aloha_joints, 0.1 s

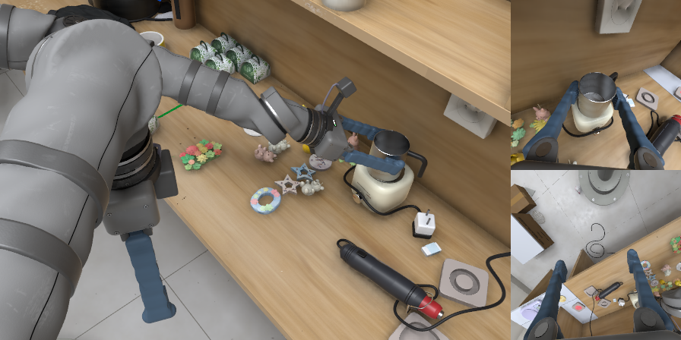R joints 102 38 -90 110 -117 114 -150, 472 -136 305, 0 0 -100, -7 100 0, 124. L joints 71 5 -91 29 29 -23 -107, 910 109 135, 89 -9 -44, -10 -99 0, 66. Camera 528 -432 767, 15 65 -75, 98 -22 1
[1.246, 0.081, -1.583, 0.503, 0.498, -0.407, -1.860, 0.54, 1.775, 0.665, -1.575, 1.918, -2.036, 1.995, -2.611, 1.00]

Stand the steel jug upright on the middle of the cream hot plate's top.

[1.243, 0.075, -1.584, 0.488, 0.494, -0.394, -1.861, 0.71, 1.775, 0.665, -1.576, 1.917, -2.036, 1.995, -2.611, 1.00]
